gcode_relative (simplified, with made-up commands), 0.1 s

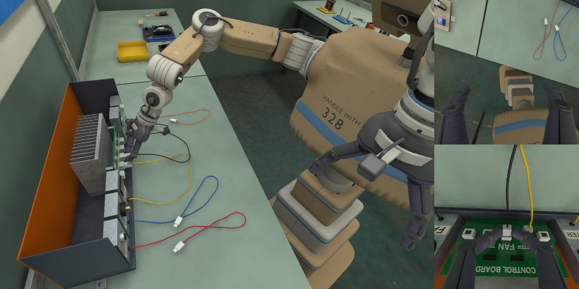R 587 -427 70, 49 -17 -85, 33 94 1, 15, tips 0 -15 145, 0 16 146. L 390 125 353, 0 0 -100, 0 -100 0, 126, tips 0 75 146, 0 -74 147. Base. Camera 672 146 646, -43 -55 -71, -81 59 4

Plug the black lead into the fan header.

T1 G91 G1 X-2.6 Y10.8 Z8.8 A0.0 B0.1 C1.5 S14.8
